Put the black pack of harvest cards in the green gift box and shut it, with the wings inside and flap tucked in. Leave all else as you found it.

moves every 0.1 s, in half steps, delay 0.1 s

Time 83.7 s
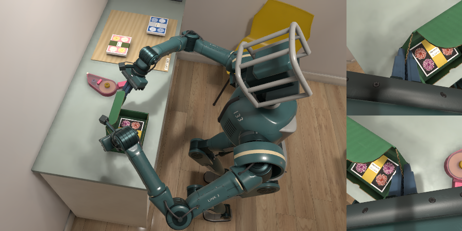C557 R467741430450582471443495582002e539720502 L460741379461582542578504563002e525732306

R510504491501538502500 L512506505503462503500
R510504491499538502500 L512506505502462501500
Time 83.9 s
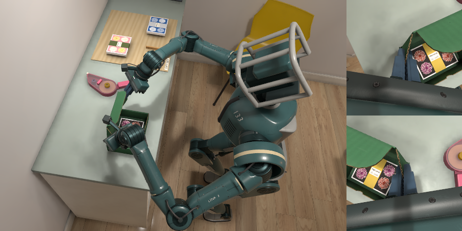C557 R468741430445581479456494590002e538720501 L461741380454581537568505573002e525732306

R510506489499536502500 L512508507502462499500
R508506490496538501500 L512508507504462499500
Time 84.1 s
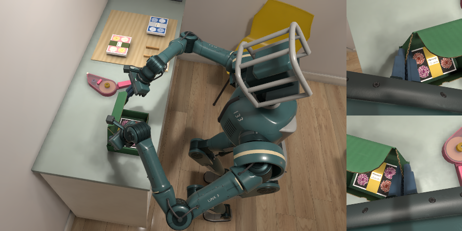C557 R470741429441580486470494595002e537720499 L462741380448580531556505582002e526733306

R510508489496538501500 L512508507504464499500
R511508489496538501500 L512510507504464499500
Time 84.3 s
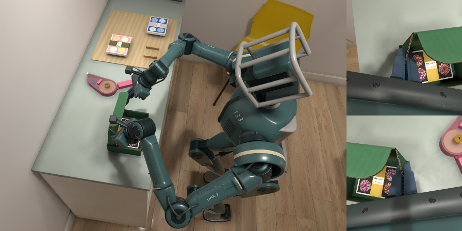C557 R470742428439579494484495599002e536720496 L464742381443579524544504590002e525734308

R511510489494536502500 L514512507506464500500
R513514488493534506500 L518514506509464504500
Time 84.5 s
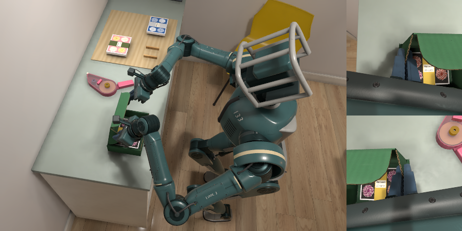C557 R472742427437578502499497600002e534720493 L465742381440578517530503595002e524734310

R520520489493528514500 L522520505509470510500
R525526491495522520500e500516494 L526526503511478518500e513524488
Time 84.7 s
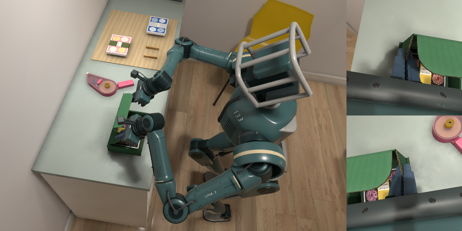C557 R473743425435575508511499599002e532721490 L467743382435575511518500598002e524736312

R525530493499510527500e504500507 L525530500509490527500e522518467
R522530496502502532500e506486515 L522532498506500531500e529520461
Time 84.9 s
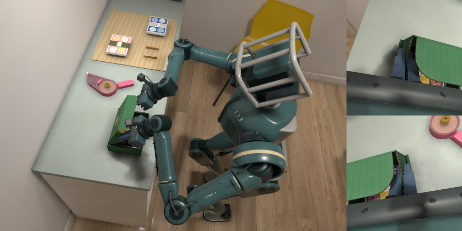C557 R476746424429569512518502598002e532722489 L470746382428569509510498599002e525738311

R514524498505498526500e503484510 L516526498504502524500e527524470
R508518498504498515500e501490504 L508520500502502516500e518514481
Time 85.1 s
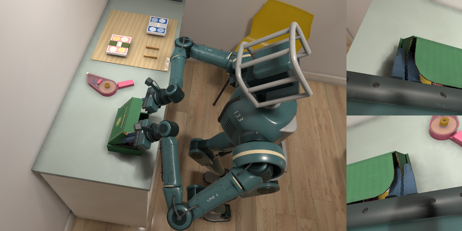C557 R479748424420559513518502598002e532721491 L473748382420559510511497599002e528740307

R504514499503498512500e498492501 L504516499502502514500e511496478
R504514499503498512500e498490499 L505512505502504514500e495456474
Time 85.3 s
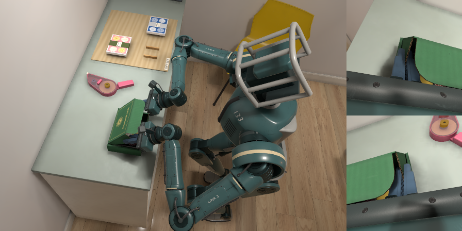C557 R480750424417554513517502598002e533720491 L473750382417554511511497599002e530742305

R504512499504498514500e497490497 L505512505501504512500e480404472
R504510499503498512500e497490495 L507512504501504510500e475372482
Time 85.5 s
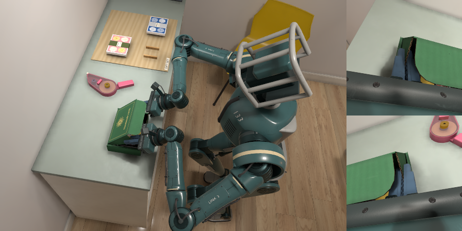C557 R480751424414550513517502599002e533719492 L474751382414549512512497599002e530738302

R505508497505498509500e496490493 L506512500500502508500e473358499
R505508497505498509500e494486491 L507512504502504506500e476350525
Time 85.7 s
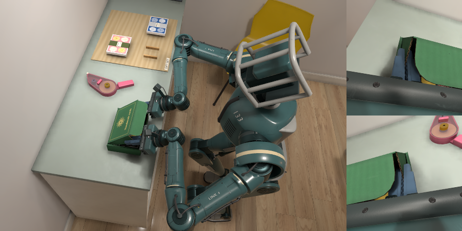C557 R481752424412545514516502599002e532718491 L475752382411545512513497599002e527725300

R503508497502498508500e493482489 L505510497502502506500e483352546
R499504496501498504500 L502506493e495402535
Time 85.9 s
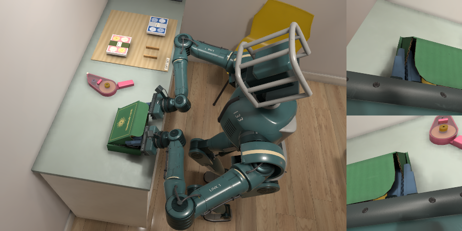C557 R482753424410542514516502599002e532717491 L475753382410541513513497599002e524709302

L498502494498500501500e499462513
R498500499502500499500 Le500492500
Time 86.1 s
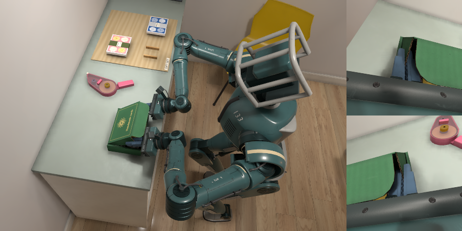C557 R482753424410541513515502599002e531715490 L476753381410541513513498599002e523697306

hold
R500502500500500500518 L500502500499500498490
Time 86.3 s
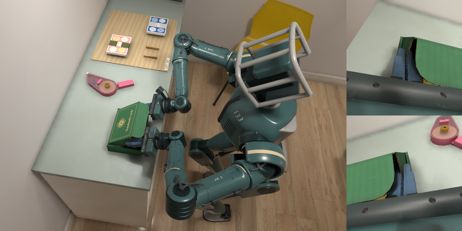C557 R482753424410541513515501599002e531715490 L475753381409540513513498599002e523697307

hold
hold
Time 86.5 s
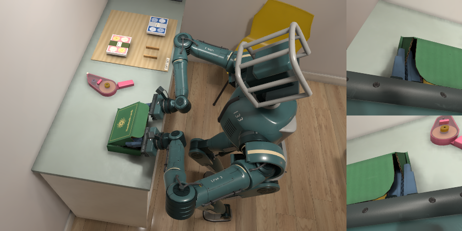C557 R482753424410541513515502599007e531715490 L475753381410541512513498599002e523697307

hold
R500498500
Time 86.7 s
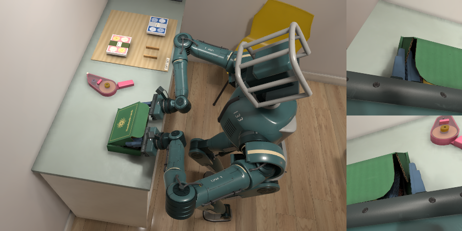C557 R482753424410541513515502599020e531715490 L475753381410541512513498599001e523697307

R510494499e498490494
R523490500e497476497
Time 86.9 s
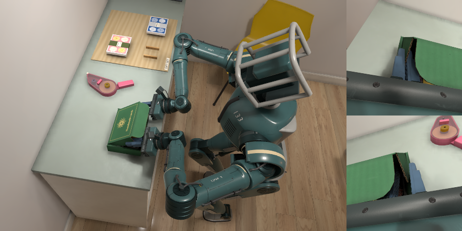C557 R482753424410541513515502599020e531715490 L475753381410541512513498599001e523697307

R540484502500498500500e499460496
R550478508499496498508e503442505
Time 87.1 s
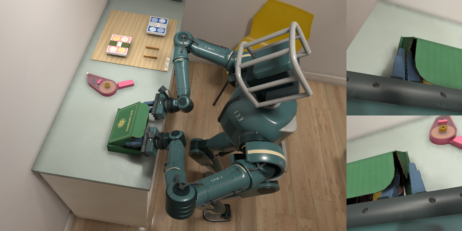C557 R485752424410541513515502599020e531713489 L475753381409541512513498599001e523696307

R545474523498490494500e522430527
R533480539497486490516e542440565
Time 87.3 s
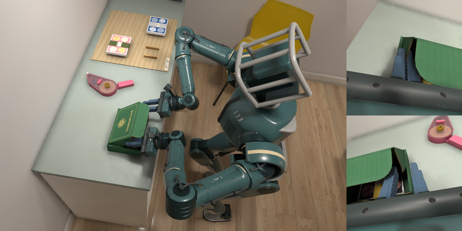C557 R491749425410541511512502599028e531707490 L475753381410541512513498599001e523697307

R512480544496478485500e567460590
R489476538495472483518e581472596
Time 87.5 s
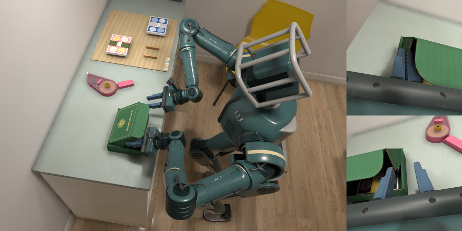C557 R494747430411546504506503600040e536700496 L475753381410541513513498599001e523697307

R473470522493470481500e579476578
R462466506493468481519e564476555
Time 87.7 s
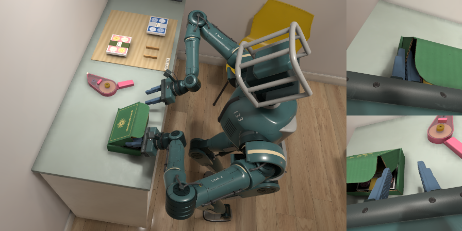C557 R492744433415552494496505600054e544697507 L475753381409541512513498599001e523696307

R458462499493466481500
R458462497493468481514
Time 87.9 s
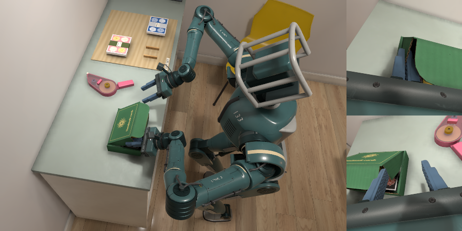C557 R487741434420557482484508598067e552694513 L475753381410541513513498599001e523697307

R460466490493468481500
R462474483493466481509
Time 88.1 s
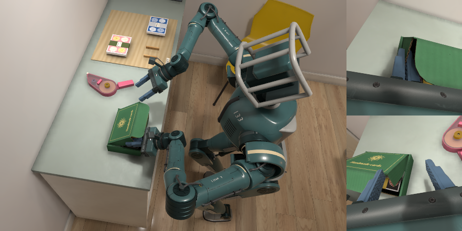C557 R483736433427562472473512596077e555692515 L475753381410541512513498599001e523697307

R465486470491466482500
R466498457491468482509
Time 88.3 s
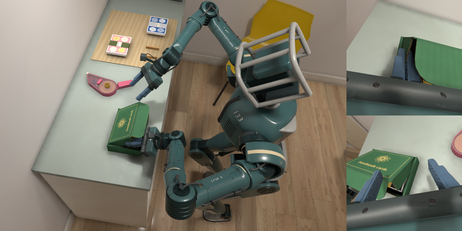C557 R479734431436566461462517591086e556690515 L475753381410541512513498599001e523697307

R469510446493468481500
R472514441493468483509
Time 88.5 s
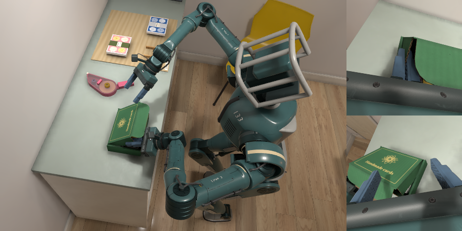C557 R475734426446569452453523585094e552690512 L475753381410541512513498599001e523697307

R473518439493466483500
R473518439493466481507
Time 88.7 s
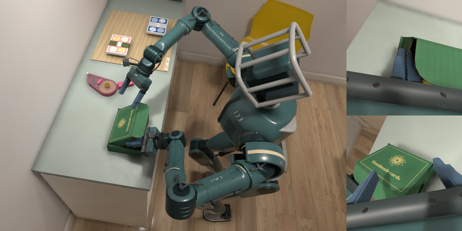C557 R472736419457571444445529579103e547692507 L475753381410541512513498599001e523697307

R474518441493468481500
R474518443493470483500
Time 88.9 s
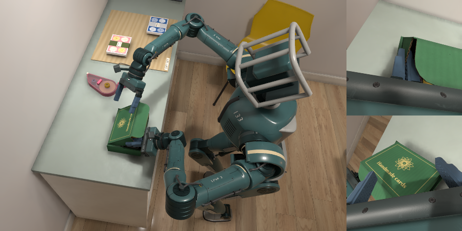C557 R469738413470572437438535570110e540697501 L475753381410541512513498599001e523697307

R477524452494474485500
R482530463495480489500
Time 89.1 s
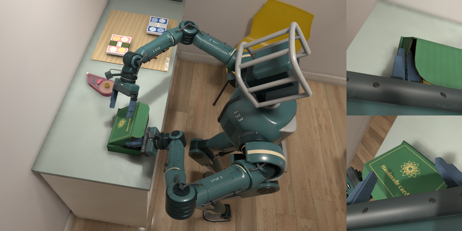C557 R466740406482572433433541562110e534701494 L475753381410541512513498599001e523697307

R490534478497488495500
R495536489499494498500
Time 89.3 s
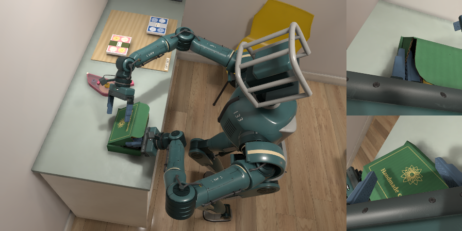C557 R465743403490571431431545557110e530705487 L475753381410541512513498599001e523697307

R498530499
R498520501500500500500 L500502500502502499519
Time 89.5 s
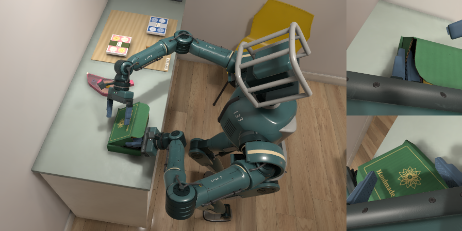C557 R464747402491571431430545555110e529708485 L475753381410541513513498599001e523697307

R500510500
R500504500
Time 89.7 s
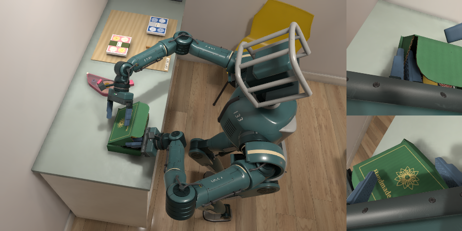C557 R464749402491571430430545555110e529709485 L476754381410541513514498599009e523697306

L498498501
L500498500
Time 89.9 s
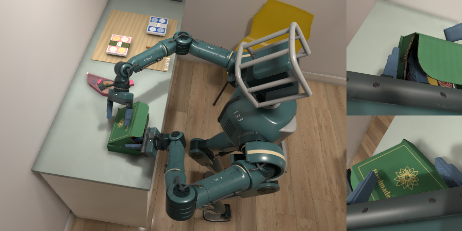C557 R464749402491571430430545555110e529709485 L476754381410541514514497599020e524697306

L508494498
L517490495500500500494
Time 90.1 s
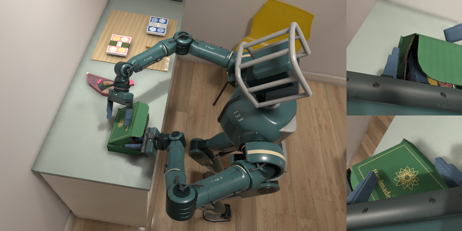C557 R464749402491571430430545555110e529709485 L476753381410541514514497599020e524697306

L533486493499500498500
L548482493499498496494e505482497
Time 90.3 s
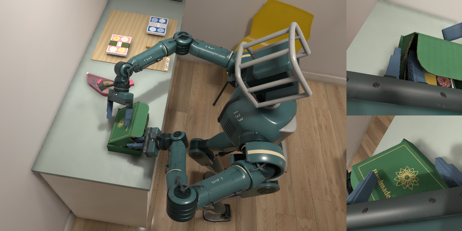C557 R464749402491571430430545555110e529709485 L478752381410541514514498599014e524696305

L561480494497498490500e506476500
L568482500496500485500e506474500
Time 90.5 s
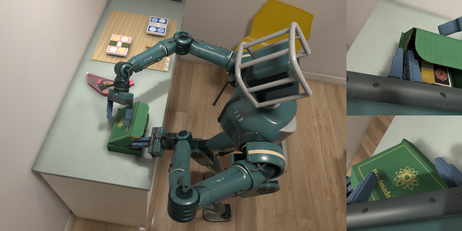C557 R464749402491571430430545555110e529709485 L484750380411543513513498599007e525695305

L562480517497500480500e500470516
L551476536496500476493e493466535
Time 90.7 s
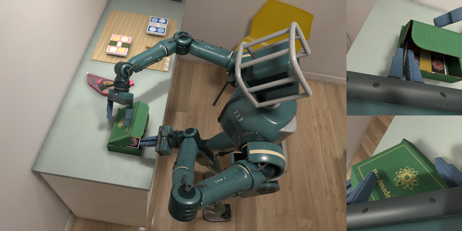C557 R464749402491571430430545555110e529709485 L492748380414549512513498599007e526692305

L531470556496500478500e489460551
L514464569497500480500
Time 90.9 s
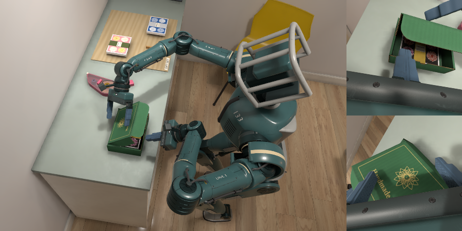C557 R464749402491571430430545555110e529709485 L497745385418557512513498599000e525688308

L502464576498500484500
L495468576498500486500
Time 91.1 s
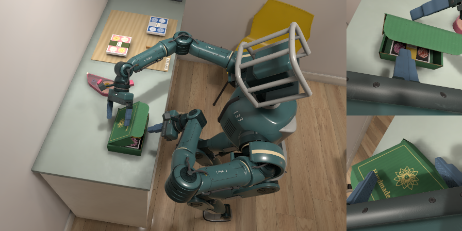C557 R464749402491571430430545555110e529709485 L498741393422562511513499599000e524684315

L490480565497500490500
L489488553
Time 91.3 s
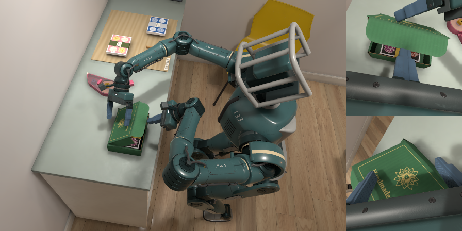C557 R464749402491571431430545555110e529709485 L497738401426566510513499599000e522682322

L488496534499502498500
L491502519e498496517
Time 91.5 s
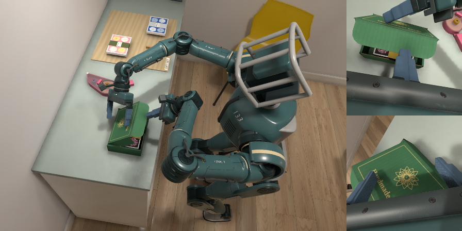C557 R464749402491571430430545555110e529709485 L496737406426567510513500599000e521682328

L494502510502500499500
L499500504
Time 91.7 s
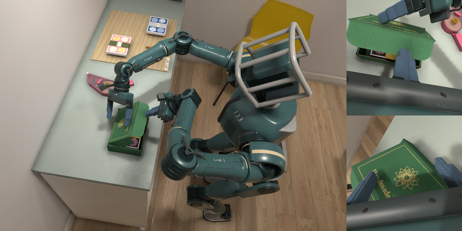C557 R464749402491571431430545555110e529709485 L495737408427567510513499599000e521681330

hold
hold
L499506498
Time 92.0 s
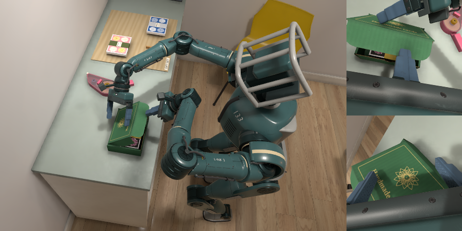C557 R464749402491571430430545555110e529709485 L495737408427567510513499599000e521681330

R502502499500502500500 L499510498498502501500
R504504499 L504518499
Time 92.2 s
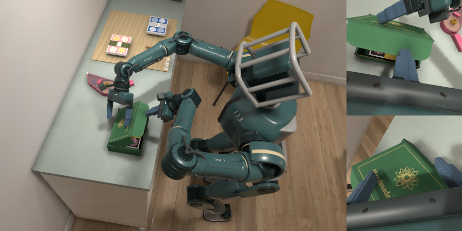C557 R464749402491571430430545555110e529709485 L495738408427567510513499599000e521681330

R502510499498502501500 L506526498498502501500
R502520499 L510534497
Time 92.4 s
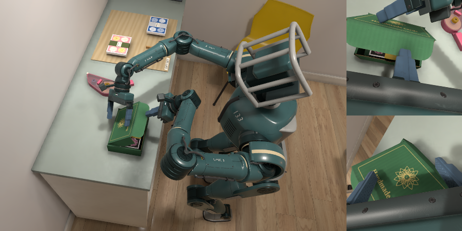C557 R465749402490571430431545556110e529709486 L495739408427567511514500599000e520682330

R500526500 L512540497
R500528500 L510544497
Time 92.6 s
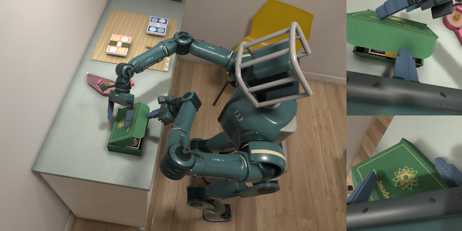C557 R465751402490571430431546556110e530710486 L496742407427567511514500599000e519684331

R500526500 L508544498
R502520499 L504540499498500501500
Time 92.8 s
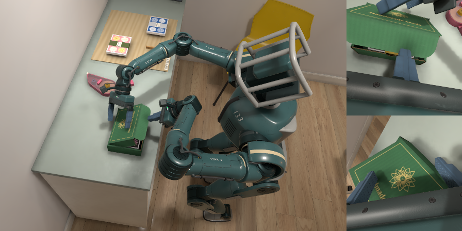C557 R465754402490570430431546556110e530712486 L497748407427567511514500599000e518686332

R502514499 L500536500e495514512
R504510499 L498530501500500500500e496512509
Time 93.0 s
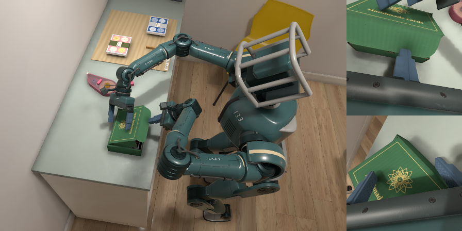C557 R465757402490571430431546556110e530713486 L498752407426567510514501599000e517689333

R504506501 L498522501e497512505
Re500492500 L500514500e499504502
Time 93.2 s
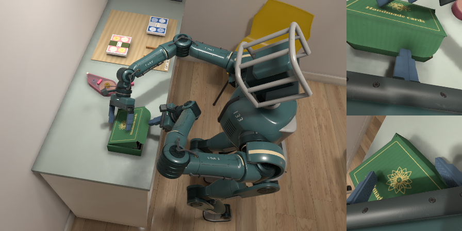C557 R465758402490571430431546556110e530714487 L498755407426567510514501599000e517690334

R500502500 Le499504502
hold
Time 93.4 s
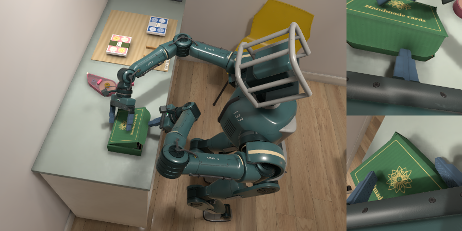C557 R466758402490571430431546556110e530713487 L498757407426567510514501599000e517691335

hold
L490506503
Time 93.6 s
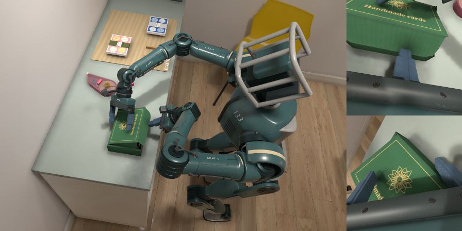C557 R466758402490571430431546556110e530713487 L498757407426567510514501599000e517691335

L483512505
L476514504500498500500
